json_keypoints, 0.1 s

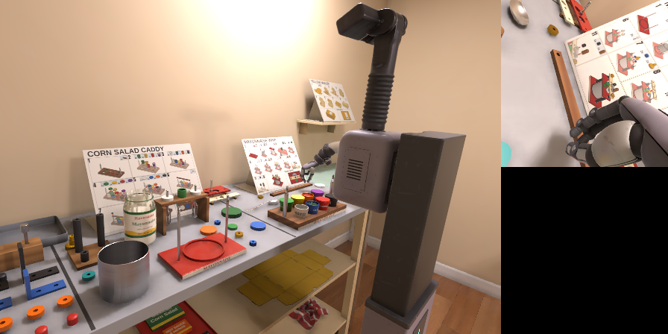R 537 -432 920, 0 0 -100, 82 57 0, 3, tips 13 32 105, 20 49 105, 5 47 105, -8 33 56. Base. Camera -291 806 1317, 69 -68 -23, -69 -72 6
{"arm": {"points": [536.7, -431.4, 1039.9, 527.4, -438.4, 919.9, 546.4, -425.2, 919.9], "thumb": [13.0, 32.3, 104.5], "index": [19.8, 48.7, 105.4], "middle": [5.1, 47.5, 105.4], "ring": [-8.3, 33.4, 55.8]}, "base": [0.0, 0.0, 0.000]}

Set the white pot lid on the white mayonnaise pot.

{"arm": {"points": [536.4, -433.5, 1040.2, 528.2, -439.5, 920.2, 544.7, -428.2, 920.2], "thumb": [13.0, 30.3, 104.5], "middle": [5.1, 48.5, 105.4], "ring": [-8.3, 33.4, 55.9]}, "base": [0.1, -0.1, 0.000]}
